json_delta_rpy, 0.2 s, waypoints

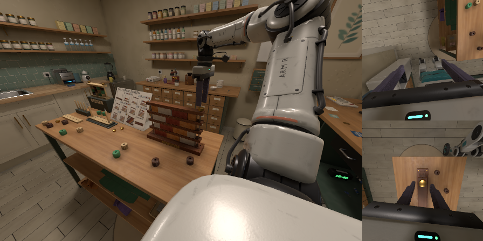R 281 -640 319, 0 0 -100, 15 99 0, 50. L 362 85 492, 0 0 -100, 0 -100 0, 128. Base. Head -63 29. Camera 110 -81 526, 40 -78 -48, -89 -45 0

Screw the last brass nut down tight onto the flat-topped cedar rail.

{"right": {"position": {"x": 1.0, "y": 0.0, "z": -0.4}, "rotation": {"roll": 0.0, "pitch": 0.1, "yaw": 0.0}}, "left": {"position": {"x": 1.2, "y": 0.0, "z": -0.4}, "rotation": {"roll": 0.0, "pitch": 0.1, "yaw": 0.0}}, "base": {"forward": 9.9, "left": 0.0, "turn_left": 0.0}}
